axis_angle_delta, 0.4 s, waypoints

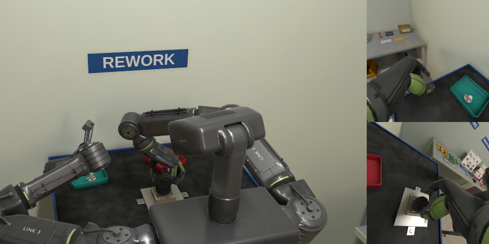R 459 -9 80, -1 -1 -100, -28 -96 1, 49, tips 15 14 125, 24 79 126, 6 78 125, -10 40 66, -21 39 60. L 479 303 127, 61 -10 -79, -17 -99 0, 13, tips 15 -27 124, 15 -66 126, 6 -44 74, -10 -40 66, -22 -39 60. Base. Camera -625 340 867, 84 -31 -45, -32 -95 6

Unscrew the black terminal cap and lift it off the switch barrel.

right position: 0.3 0.4 -2.0; gripper: 3.0; thumb: 0.0 0.0 0.0; index: 0.0 -0.9 0.0; middle: 0.0 -0.8 0.0; ring: 0.0 0.0 0.0; little: 0.1 0.0 0.0
left position: 0.0 0.0 0.0; gripper: 1.3; thumb: 0.0 0.0 0.0; index: 0.0 0.0 0.0; middle: 0.0 0.0 0.0; ring: 0.0 -0.1 0.0; little: 0.0 0.0 0.0
base: 0.0 0.0 0.0
